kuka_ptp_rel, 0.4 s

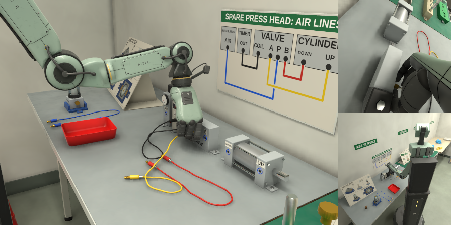R joints -37 21 79 -16 -100 92, 536 300 36, -18 31 -93, 50 -79 -36, 9, tips 22 36 129, 23 77 130, 8 52 89, -13 48 79. Torso joints 721. Base. Camera 741 -623 455, -26 90 -34, 96 28 0

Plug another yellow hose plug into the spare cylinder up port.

PTP_REL {A1 2.24, A2 -4.31, A3 9.75, A4 -1.02, A5 -1.07, A6 -13.37}
GRIP(9.1)
